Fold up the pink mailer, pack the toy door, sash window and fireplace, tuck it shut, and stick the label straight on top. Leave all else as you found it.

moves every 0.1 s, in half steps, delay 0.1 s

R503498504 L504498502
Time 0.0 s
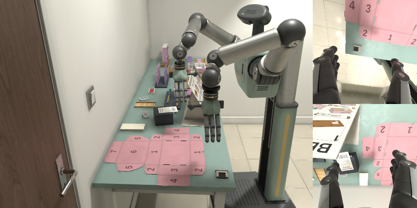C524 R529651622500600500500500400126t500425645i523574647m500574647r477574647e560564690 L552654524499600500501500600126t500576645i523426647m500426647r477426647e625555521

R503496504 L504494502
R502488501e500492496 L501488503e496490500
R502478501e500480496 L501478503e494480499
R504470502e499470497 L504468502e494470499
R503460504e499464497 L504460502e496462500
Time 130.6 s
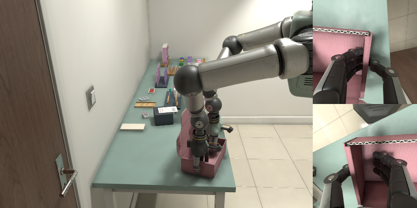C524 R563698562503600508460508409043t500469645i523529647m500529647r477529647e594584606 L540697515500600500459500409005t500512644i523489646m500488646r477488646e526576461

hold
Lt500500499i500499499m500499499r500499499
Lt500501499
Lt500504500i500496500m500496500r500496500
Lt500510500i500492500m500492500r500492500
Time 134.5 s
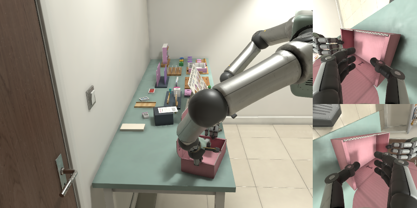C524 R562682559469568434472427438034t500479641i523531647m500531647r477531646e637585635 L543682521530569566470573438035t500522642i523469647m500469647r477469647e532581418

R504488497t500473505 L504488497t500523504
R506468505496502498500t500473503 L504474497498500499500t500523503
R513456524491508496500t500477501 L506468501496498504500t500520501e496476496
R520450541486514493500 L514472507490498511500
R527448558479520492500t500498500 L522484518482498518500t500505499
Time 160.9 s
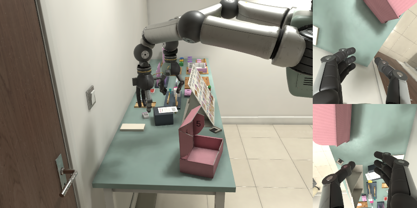C524 R510630584501600500402501518046t500467645i523531647m500531647r477531647e583538593 L485630540500600500530500404047t500534645i523469647m500469647r477469647e532540484

R504496506
hold
hold
hold
L501502494
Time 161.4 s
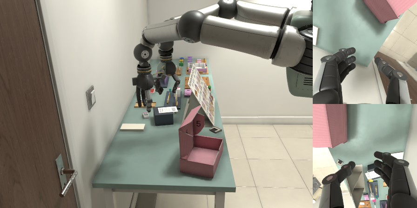C524 R510630585500600500402500518046t500467645i523531647m500531647r477531647e583538593 L486630541500600500529500404047t500534645i523469647m500469647r477469647e532540484

R504500496 L502502492
hold
hold
R504496500
hold
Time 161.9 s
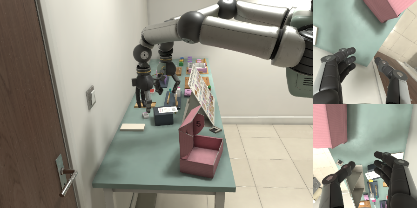C524 R510630584500600500402500518046t500467645i523531647m500531647r477531647e583538593 L485630540500600500530500404047t500534645i523469647m500469647r477469647e532540484

hold
B501498500
B503493501
B505488502
B508483502
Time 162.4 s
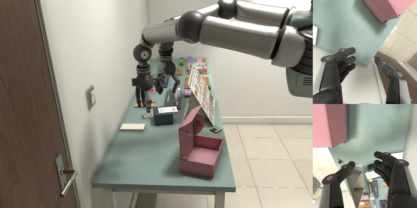C524 R510629585500600500402500518046t500467645i523531647m500531647r477531647e582538596 L485630541500600500530500405047t500534645i523469647m500469647r477469647e532540486

B510479502
B512474502
B514470503
B515466504
B517462504
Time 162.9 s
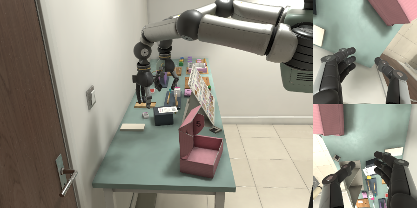C524 R509630602500600500401500517046t500467645i523531647m500531647r477531647e581538611 L485631557500600500531500405047t500534645i523469647m500469647r477469647e532540502

B519458505
L504498500 B521454505
B522450505
B524447506
B526444506
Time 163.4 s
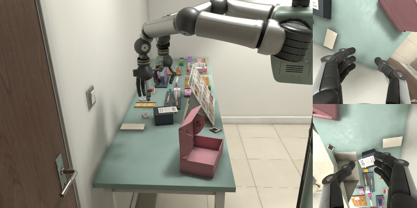C524 R507630624500600500401500515046t500467645i523531647m500531647r477531647e579538638 L484631579500600500532500405047t500534645i523469647m500469647r477469647e532540527

B527442506
B528439506
B529437507
B529436507
B530435507
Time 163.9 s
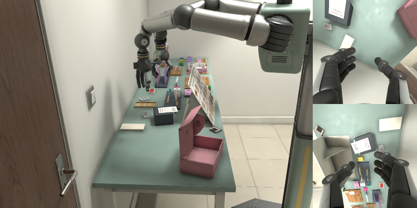C524 R503630660500600500401500513046t500467645i523531647m500531647r477531647e575538673 L481631615500600500535500406047t500534645i523469647m500469647r477469647e531540561

B530434507
B530433508
B530433508
B531433507
B531433507
